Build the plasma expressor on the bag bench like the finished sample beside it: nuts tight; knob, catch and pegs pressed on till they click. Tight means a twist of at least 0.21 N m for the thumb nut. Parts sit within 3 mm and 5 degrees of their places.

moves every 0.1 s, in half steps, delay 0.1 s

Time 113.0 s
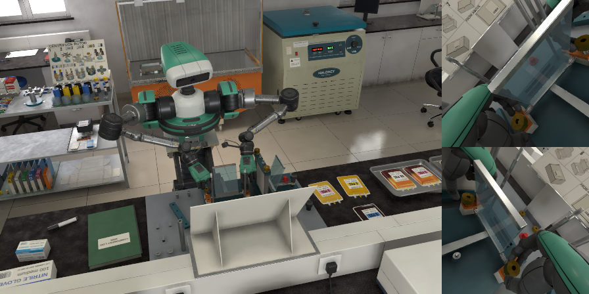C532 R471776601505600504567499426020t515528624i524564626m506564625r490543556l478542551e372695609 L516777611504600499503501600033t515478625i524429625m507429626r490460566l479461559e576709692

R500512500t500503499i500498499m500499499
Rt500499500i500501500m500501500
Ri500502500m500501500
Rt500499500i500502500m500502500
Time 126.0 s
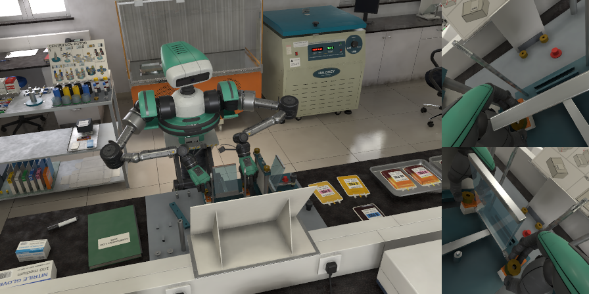C532 R470778601507599510573501432025t515528624i524568625m506568625r490540563l479539557e365737616 L516777611495600508454490588025t515474625i523433625m506433624r490460563l479460557e574716684

Rt501508498i500497499m500497499r500500501l500500501 L500498500501460498500t501492499i500501500m500502500r500500502l500500502
R501500503501522498500t501513497i499495499m500495499r500500497l501500497e502526510 L500500500501522498500t501487497i499505499m500505499r500500497l501499498
R498500504500576500500t501515495i499494498m500494498l501500497e519550512 L499500502500578500500t502484496i499507498m500506498
R500500504500610500500r500500497 L500500500500612500500m500504498l501499497
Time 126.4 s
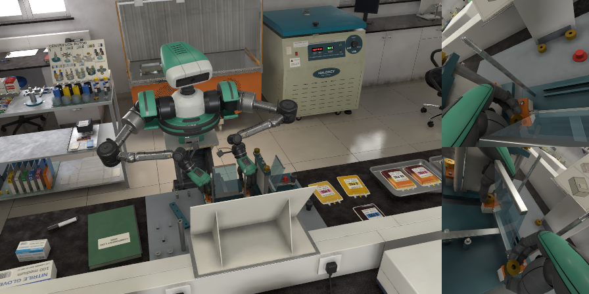C532 R470778601507599510582500443022t515529624i524566625m506566624r490540563l479539558e362734617 L516777611495600508442491581022t515471624i523434625m506434625r490460564l479461558e572717676

R502500501500622500500t502513496i499493498m500495498r500500497l501500498 L500500500499622502500t500485496i500505499m500506498r500500497l500500498
R502498501498600499500t501506499i500496500m500497500r500500499l500500499 L501498498497598501500t499493498i500503499m500503499r500500499l500500499
R500498500498558499500t501500500i500500501m500500501r500500501l500500501 L499498497497556501500t499501500i499500500m500500501r500500501l500500501
R501498498499496502500t501500500i500502500m500501500 L499500497500496500500t499502500i499499500m500499500
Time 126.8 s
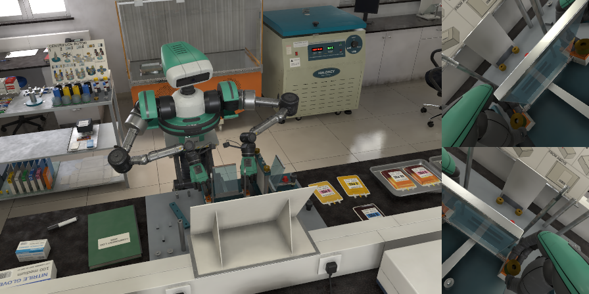C532 R471778601512599503526500403022t514529624i524566625m506566625r490540561l479539555e372744617 L516777611501600510508490599021t516471624i524434625m506434625r491460562l479460556e575715691

R500500496501438503500t501499500m500502500 L501500498500438500500t499502500i500498500m500498500e496498469
R499500497500400500500t501500500 L500500500500400500500i500498500
R499498497501388498500m500501500e436452505 L501498498498388499500
R501498498501394498500i500499500m500498500r500500504l500500503e462448496 L500500500500396500500t500498500i501501501m500502501r500500503l500501503
